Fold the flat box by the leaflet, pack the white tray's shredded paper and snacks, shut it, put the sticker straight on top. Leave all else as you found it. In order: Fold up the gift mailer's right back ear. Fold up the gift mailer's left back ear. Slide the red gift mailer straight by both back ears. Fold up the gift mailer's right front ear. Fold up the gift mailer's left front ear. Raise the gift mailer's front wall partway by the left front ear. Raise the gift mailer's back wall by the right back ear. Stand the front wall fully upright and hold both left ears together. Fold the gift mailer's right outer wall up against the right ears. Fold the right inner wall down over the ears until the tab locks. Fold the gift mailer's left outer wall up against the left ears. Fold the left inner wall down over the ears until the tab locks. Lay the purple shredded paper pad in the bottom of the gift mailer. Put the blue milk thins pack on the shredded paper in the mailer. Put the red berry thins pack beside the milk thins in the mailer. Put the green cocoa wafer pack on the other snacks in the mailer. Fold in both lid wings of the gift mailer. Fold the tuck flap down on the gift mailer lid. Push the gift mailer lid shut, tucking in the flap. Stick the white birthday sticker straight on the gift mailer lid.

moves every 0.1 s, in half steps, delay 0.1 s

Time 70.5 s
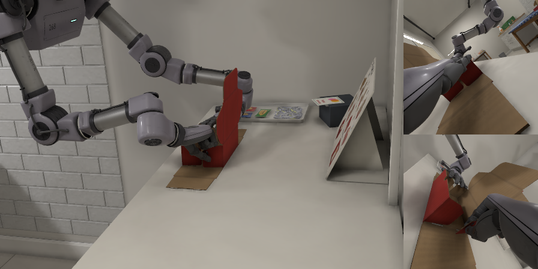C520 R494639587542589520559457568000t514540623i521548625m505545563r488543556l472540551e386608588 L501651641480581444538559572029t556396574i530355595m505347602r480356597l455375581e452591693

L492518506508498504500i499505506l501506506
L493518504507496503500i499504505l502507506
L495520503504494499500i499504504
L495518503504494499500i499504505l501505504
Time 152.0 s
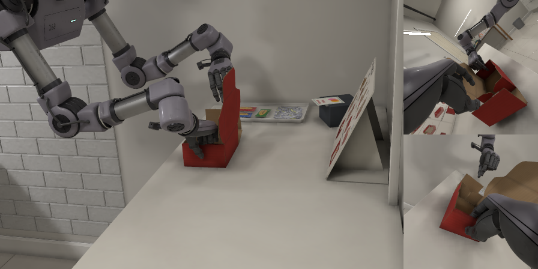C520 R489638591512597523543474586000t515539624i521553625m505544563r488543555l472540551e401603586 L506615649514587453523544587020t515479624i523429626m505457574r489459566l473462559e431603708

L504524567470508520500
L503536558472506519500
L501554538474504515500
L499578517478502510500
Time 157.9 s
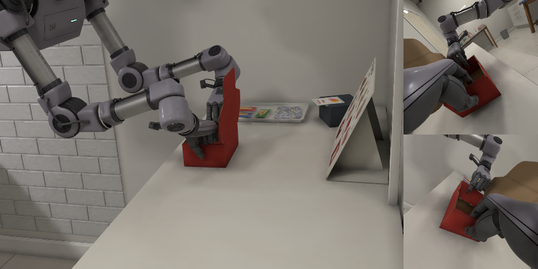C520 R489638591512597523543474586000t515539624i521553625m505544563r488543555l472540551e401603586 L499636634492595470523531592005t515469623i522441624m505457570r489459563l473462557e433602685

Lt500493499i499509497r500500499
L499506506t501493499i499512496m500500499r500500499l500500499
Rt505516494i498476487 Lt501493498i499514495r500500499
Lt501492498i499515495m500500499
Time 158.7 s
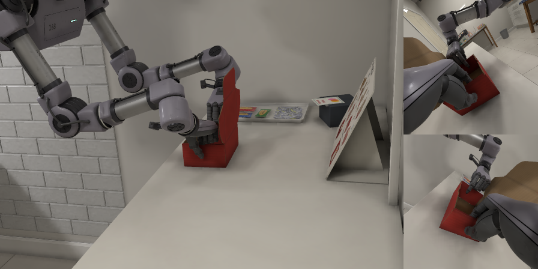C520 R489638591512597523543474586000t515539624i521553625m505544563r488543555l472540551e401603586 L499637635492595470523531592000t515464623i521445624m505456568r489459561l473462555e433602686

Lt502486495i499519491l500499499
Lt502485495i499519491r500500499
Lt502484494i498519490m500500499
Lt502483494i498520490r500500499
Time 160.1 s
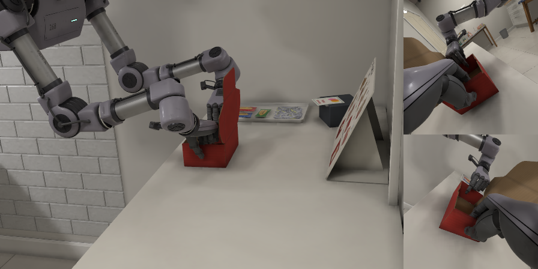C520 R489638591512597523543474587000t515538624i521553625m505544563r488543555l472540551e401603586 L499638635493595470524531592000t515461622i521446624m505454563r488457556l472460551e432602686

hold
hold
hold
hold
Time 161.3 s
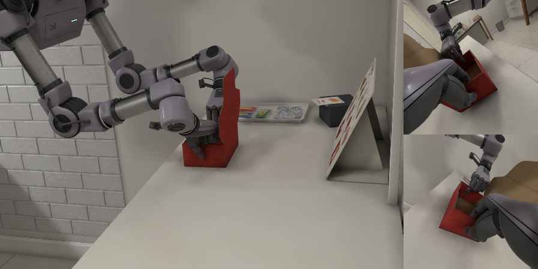C520 R489638591512597523543474587000t515538624i521553625m505544563r488543555l472540551e401603586 L499638635496598481524519595000t515462622i521446625m505454561r488457556l472460551e431602680

L486528504
hold
hold
R494512502t503512496i499483492 L491520504t501492497i499511495m500500502
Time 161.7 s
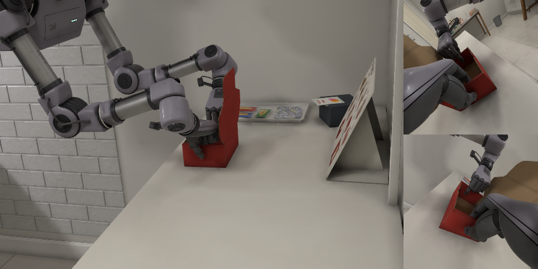C520 R489638591512597523543474587000t515538624i521553625m505544563r488543555l472540551e401603586 L499638635498599487524513596000t515462622i521446625m505455560r488457556l472460551e430601677

R496508501t501504499i500495498 L492512503501500502500t501498499i500503499m500500501
R498506501500500500500t500499500i500501500 L497506502500500500500t500501500i500499500
R500502500 L498500501
Rt500499500 L498498501i500499500
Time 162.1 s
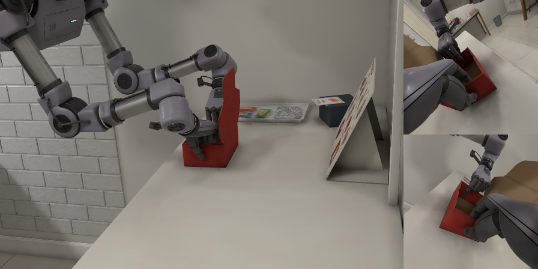C520 R489638591512597523543474587000t515536624i521555625m505545563r488543555l472540551e402603586 L499638635498599487524513596000t515463622i521444625m505455560r488457556l472460551e431601677

R500498500t500499500i500500499 L500498500t500501500
R500494500t500497500i500503500 L500494500t500504500i500497500
R499488498500498500500t501492500i501509500m500499504r500499503l500499503 L501486502t500510501i501490500m500501505r500502504l500501503
R496470498503490498500t500491500i501512500m500499506r500499505l501498505 L500470500494500502500t500513502i501487500m500503507r500501505l500501504
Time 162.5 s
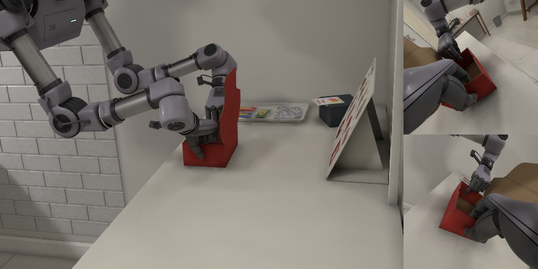C520 R489636591512597523542474587003t515533624i521558625m505544563r488543556l472540551e402603586 L498637635498599487524513596004t515467623i522440625m505455562r488457557l472460552e431601677

R493454497508480497500t500494500i501508500m500500506r500499505l501498506 L500456500488500503500t500514502i501486501m500501506r500501505l500501504
R491446494509476496500m500500506r500499505l500499505 L501448504486500504500t500514501i501488500m500500506r500501505l500501504
R487448487509480496500m500500506r500499505l500500504 L502448511488500503500t500513500i501489500m500500506r500501504l500501504
R477448472507486493500r500499505 L506452527490500499500t500513500i501489500m500500506r500501504l500501504
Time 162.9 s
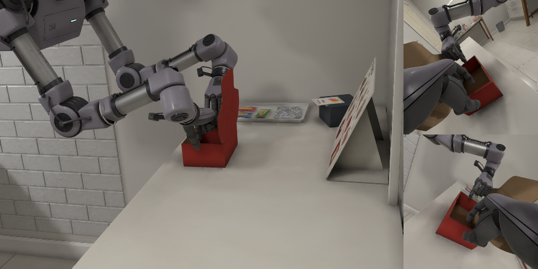C520 R487625590511595530529468590013t515527624i522566625m505543572r489541563l473538558e404601580 L499626636496598478524522595029t515484624i523423625m505457570r489459564l473462557e433601682

R468452456504490492500r500499503 L511460546492500496500t500512500i501489500
R461452437503496491500 L520464566493496490500t500512500i501489500
R459456427502502489500 L527472576497492488500t500512500i501489500
R453456418501504487500 L530480574499488491500t500512500i501489500
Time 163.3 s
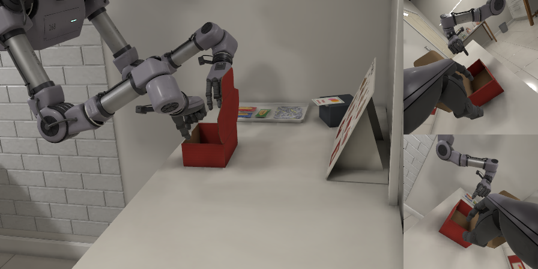C520 R481616580515593532523465591013t515527624i522566625m505544574r489540566l473538559e400601569 L502618646502597474523524594048t515498624i524411626m505457574r489460566l473462560e435602692

R452458421502504489500 L536488565501482494500t500511499i501489500
R471474449 L542496549502474499500
R489490481501502497500 L545504539501468502500t500502500
L548508536503466505500
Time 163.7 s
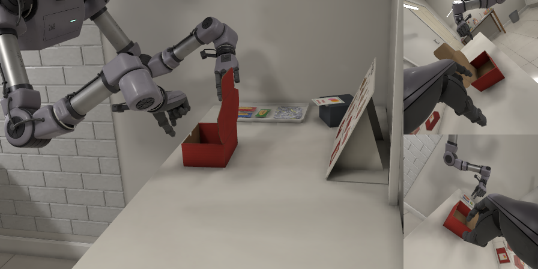C520 R473609567522592532523463590013t515527624i522566625m505544574r489540566l473538559e387598549 L510616658508597476509524597067t515510624i526398626m505457574r489460566l473462560e437600707

R501502502 L547508534506464506500
L545508528503464505500
L545508528503464505500
L547508531503464505500
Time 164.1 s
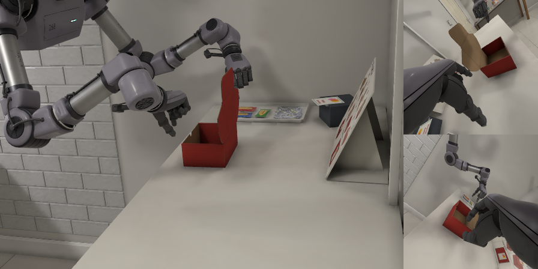C520 R473609567523592532523463590013t515527624i522566625m505544574r489540566l473538559e386597549 L520618665509598481483521596067t515510624i526398626m505457574r489460566l473462560e438599711

L547506531503464505500
L546508529503464505500
L546508529506464506500
L545508528506464506500
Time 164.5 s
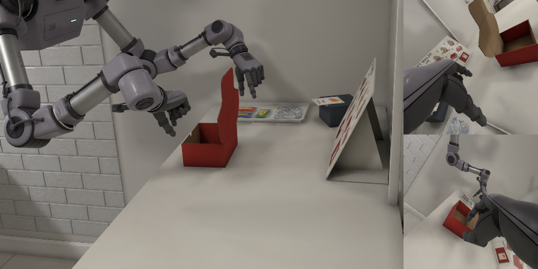C520 R473609567523592532523463590013t515527624i522566625m505544574r489540566l473538559e386597549 L530620672509599486457517589067t515509624i526398626m505457574r489460566l473462560e441597711

L545508528503464505500
L546508529503464505500
L547508531506464506500
L548508528506464506500
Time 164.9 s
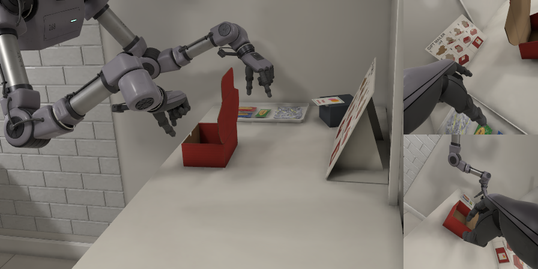C520 R473609567523592532523463590013t515527624i522566625m505544574r489540566l473538559e386597549 L541622680507599492432511573067t515509624i526398626m505457574r489460566l473462560e445595708

L548506528503464505500
L546506529503466505500
L547508531506464506500
L546508529506464506500
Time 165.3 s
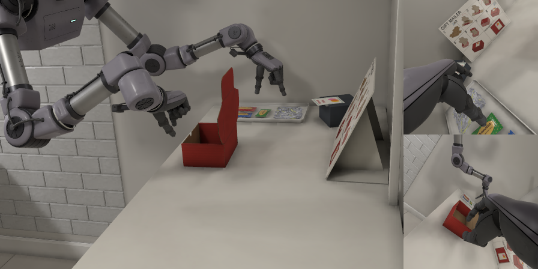C520 R473609567523592532523463590013t515527624i522566625m505544574r489540566l473538559e386598549 L551623686504600496415506552067t515509624i526398626m505457574r489460566l473462560e451591705

L547508527503464505500
L546508529503464505500
L543508529506466506500
L528504517504480502500
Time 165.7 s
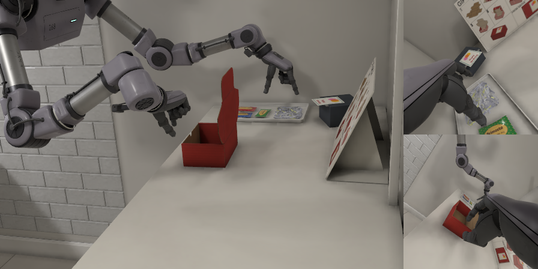C520 R473609567523592532523463590013t515527624i522566625m505544574r489540566l473538559e386598549 L560625692501600499405501531067t515509624i526398626m505457574r489460566l473462560e456587702

hold
hold
hold
hold
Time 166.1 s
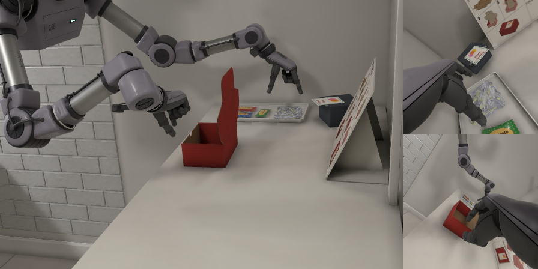C520 R473609567523592532523463590013t515527624i522566625m505544574r489540566l473538559e386597549 L562625693500600500403500526067t515509624i526398626m505457574r489460566l473462560e459584700

hold
hold
L502500499
hold
hold
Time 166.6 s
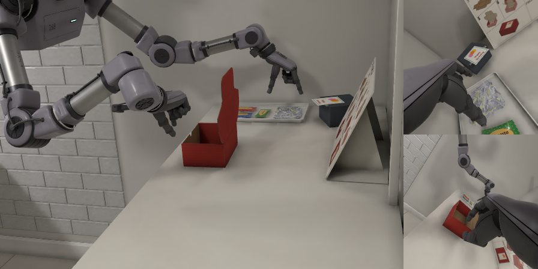C520 R473609567523592532523463590013t515527624i522566625m505544574r489540566l473538559e386597549 L563625693500600500404500526067t515509624i526398626m505457574r489460566l473462560e459584700

hold
L502534511
L506564520501504502500
L507568522
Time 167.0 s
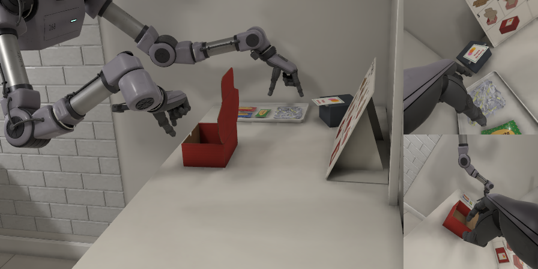C520 R473609567523592532523463590013t515527624i522566625m505544574r489540566l473538559e386598549 L563632695500600500404500527067t515509624i526398626m505457574r489460566l473462560e460583700

L508554516500504500500
L504544509
L501532504
L501526502
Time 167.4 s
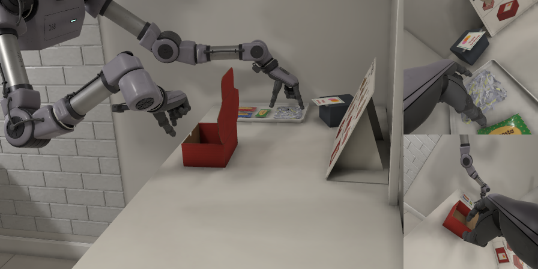C520 R473609567523592532523463590013t515527624i522566625m505544574r489540566l473538559e386597549 L564641698499600500404499529067t515509624i526398626m505457574r489460566l473462560e462580700

L500522500
L500512500
hold
L500500500
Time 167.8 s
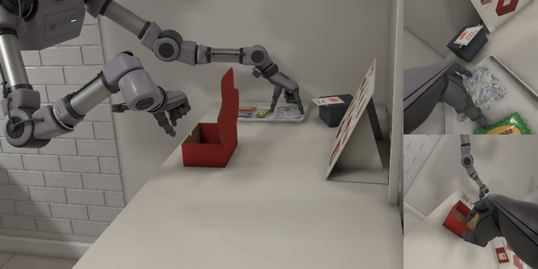C520 R473609567523592532523463590013t515527624i522566625m505544574r489540566l473538559e386597549 L564644698500600500404500529067t515509624i526398626m505457574r489460566l473462560e463579700

hold
Lt500499501i500499500
Lt501495501i500503500
Lt500495500
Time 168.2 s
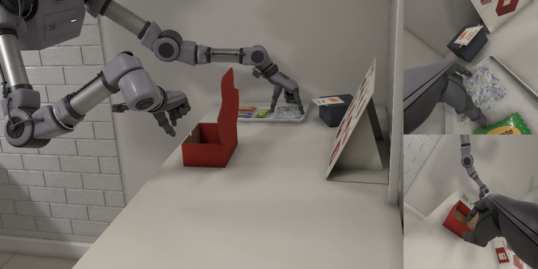C520 R473609567523592532523463590013t515527624i522566625m505544574r489540566l473538559e386597549 L564644698500600500404500529066t515508624i526398626m505457574r489460566l473462560e463579700

Lt500495500i500502500
Lt500496500
Lt500497501
Lt500492502i500502501m500500497r500500497l500500498
